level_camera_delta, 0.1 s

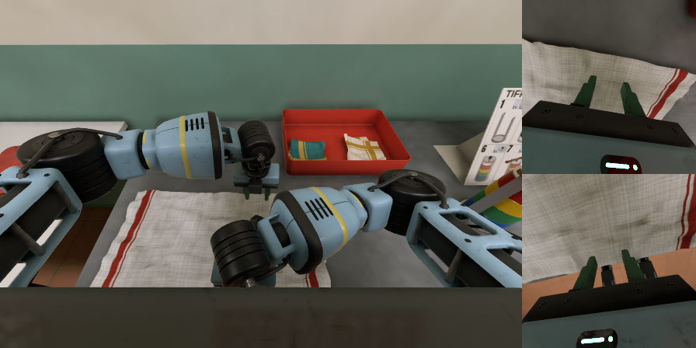R -30 500 86, 0 100 0, 100 0 -5, 45. L -12 499 312, 0 100 1, 100 0 -6, 45. Base. Head 0 52. Camera 561, 0 79 62, 100 0 0

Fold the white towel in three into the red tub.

R501505501 L500505500500500500500 B500500500
